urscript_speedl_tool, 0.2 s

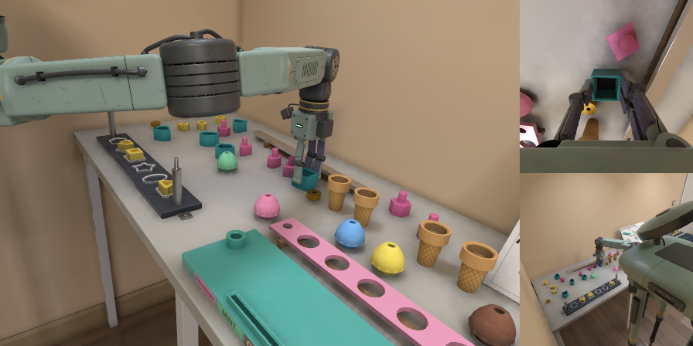R 127 335 770, 0 100 0, 72 0 70, 42. Base. Camera 370, 2 41 91, 100 -6 0

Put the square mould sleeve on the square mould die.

speedl(in_tool([0.013, -0.014, -0.092, 0.00, 0.00, 0.00]), a=5)
rq_move(186)
set_base([0.000, 0.000, 0.00])
